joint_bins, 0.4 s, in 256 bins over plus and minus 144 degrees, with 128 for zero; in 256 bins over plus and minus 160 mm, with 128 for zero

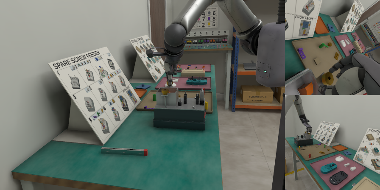R joints 143 -8 32 91 -42 -83 144, 458 -48 143, 0 0 -100, -8 -100 0, 19, tips 13 18 104, 13 61 105, 5 36 62, -9 34 55. Torso joints 689. Base. Camera 614 802 369, -6 -95 -30, -99 8 -6

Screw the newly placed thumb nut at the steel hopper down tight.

135 137 129 145 106 148 110 58 128 128 128 128 128 128 128 128 128 128 128 128 128 128 128 128
